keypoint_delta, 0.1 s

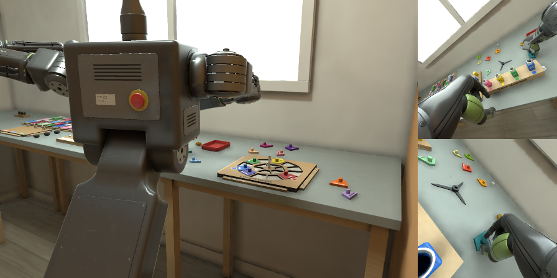R -108 348 1308, 0 100 1, 21 -1 98, 7, tips 15 31 124, 15 63 125, 6 44 74, -10 40 66, -21 39 59. L -415 153 1195, 0 100 -1, -28 -1 -96, 13, tips 15 -27 124, 15 -66 126, 6 -43 74, -10 -40 66, -21 -39 59. Base. Camera 372, 0 23 97, 100 0 0

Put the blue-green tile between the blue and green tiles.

R500502499500499505498499496t500503500i501496500m500500500r500500500l500500500 L500500500499500496501500504t500500500i500500500m500500500r500500500l501500500 B500500500
